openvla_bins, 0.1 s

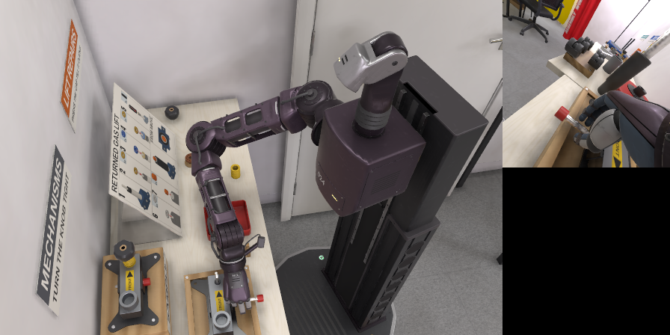R -18 344 1177, 7 61 79, 14 78 -62, 19, tips 13 23 104, 20 54 105, 5 54 105, -8 34 52, -18 33 47. Base. Camera 1190, -1 -62 -78

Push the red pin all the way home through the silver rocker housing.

128 128 128 128 128 128 57 128 128 128 128 128 128 128 128 128 128 128 129 129 128 129 128 128 128
